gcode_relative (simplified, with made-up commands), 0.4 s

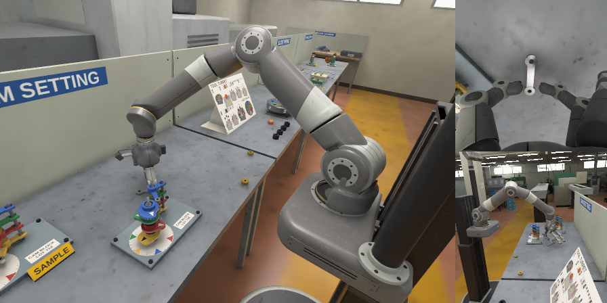R 670 138 892, 3 -2 -100, 87 -49 3, 29, tips 0 -27 158, 30 124 157, 0 25 160, -30 125 157. Base. Camera 37 608 1482, 47 -73 -50, -81 -58 9

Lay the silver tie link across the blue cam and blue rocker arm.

G91 G1 X-0.5 Y0.1 Z-29.9
